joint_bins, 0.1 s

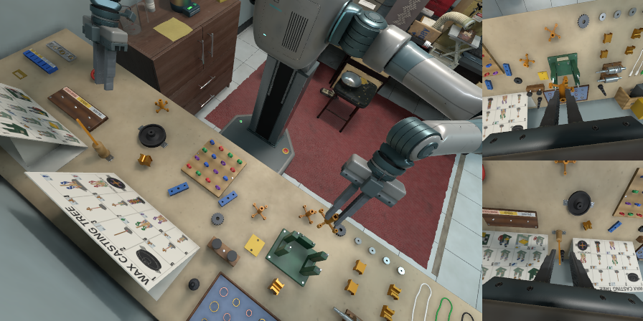R joints 83 59 -69 116 -109 83 -121, 669 -313 1120, 50 9 -86, 3 99 12, 35. L joints 96 79 -84 120 -104 76 -137, 597 456 1118, 50 0 -87, 0 100 0, 15. Torso joints 758. Base. Camera 906 287 1696, -44 -18 -88, -58 81 12

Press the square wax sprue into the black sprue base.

131 126 123 127 126 129 128 69 128 128 128 128 128 128 128 0 129 128 128 128
